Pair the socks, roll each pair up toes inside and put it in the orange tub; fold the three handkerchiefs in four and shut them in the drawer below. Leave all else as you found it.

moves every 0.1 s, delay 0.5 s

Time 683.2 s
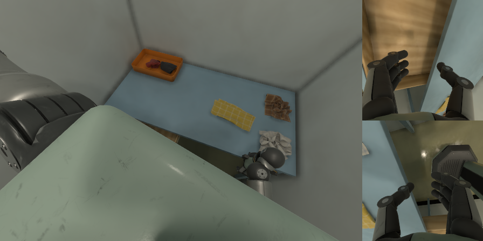C563 R586686278499600502453502412037t500472645i523526646m500526646r477526646e563636194 L439676320509593537521462590061t500541645i523461647m500461647r477461647e382555318 E531563

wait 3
B506500500
L500499498 B518500500
B532500500
B544500499
B551500499
B553500500
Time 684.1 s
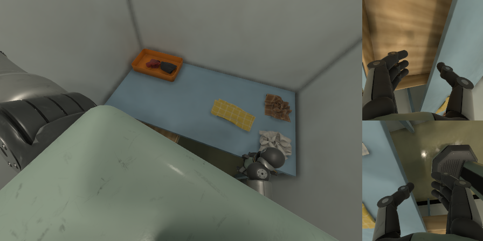C563 R586686278499600502453502412037t500472645i523526646m500526646r477526646e563636194 L439676320509593537521462590061t500541645i523461647m500461647r477461647e382555318 E531563

B550500500
B543500499
L499498496500500500500 B531500499
B518500500
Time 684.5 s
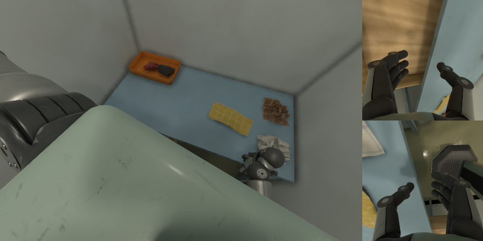C563 R587686279499600503453502412037t500472645i523526646m500526646r477526646e564636196 L440676320509592537521462590061t500541645i523461647m500461647r477461647e383555320 E531563

hold
hold
L499499497
hold
